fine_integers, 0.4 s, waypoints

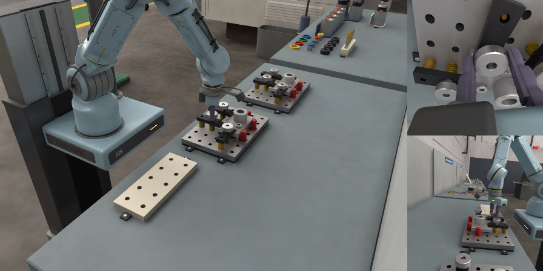R 400 183 91, 0 1 -100, -48 88 0, 35. Base. Camera 871 -672 667, -42 72 -56, 86 51 0
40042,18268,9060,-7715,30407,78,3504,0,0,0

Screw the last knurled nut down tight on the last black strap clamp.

39138,18211,8960,738,31348,17,0,1,-3,-1
